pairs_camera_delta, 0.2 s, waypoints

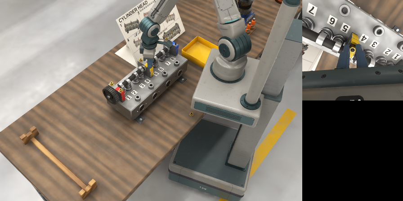R -5 -175 1526, 0 60 80, -11 79 -60, 12. Base. Camera 1312, 0 -61 -80

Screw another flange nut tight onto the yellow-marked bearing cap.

position x=+0 y=+1 z=-1 rotation rx=+0.0 ry=+13.6 rz=+17.8 grip=-6
